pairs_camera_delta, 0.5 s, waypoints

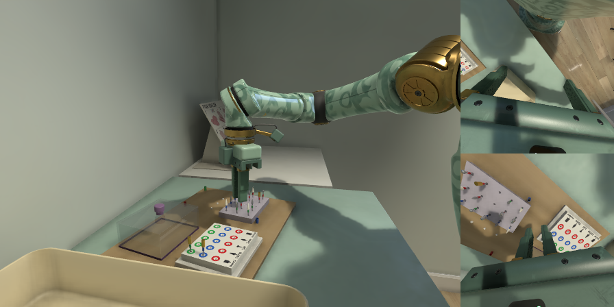R 22 93 635, 0 98 22, 41 20 -89, 17. L 273 -31 187, 1 97 24, 40 22 -89, 110. Base. Camera 335, 0 -97 -24

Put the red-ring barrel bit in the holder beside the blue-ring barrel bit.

R: position x=+52 y=-17 z=+102 rotation rx=+1.0 ry=+0.3 rz=+0.1 | L: position x=+1 y=+0 z=+0 rotation rx=-0.1 ry=+0.0 rz=+0.1 | base forward=-1 left=+0 turn_left=+0.0
